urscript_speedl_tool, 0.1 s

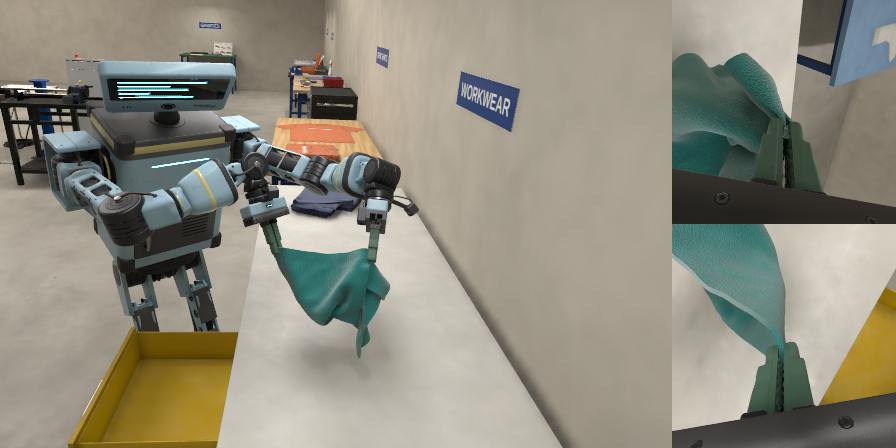R -121 521 1050, 34 88 -34, -70 -1 -72, 3. L 109 488 965, -10 76 -64, -11 -65 -75, 5. Base. Camera 1614, 2 39 92, 100 -5 0

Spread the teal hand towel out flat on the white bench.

speedl(in_tool([0.000, 0.053, -0.009, 0.16, -0.20, -0.51]), a=5) # right
rq_move(245) # right
speedl(in_tool([-0.023, -0.037, -0.021, 0.21, 0.11, -0.14]), a=5) # left
rq_move(251) # left
set_base([0.000, 0.000, 0.00])
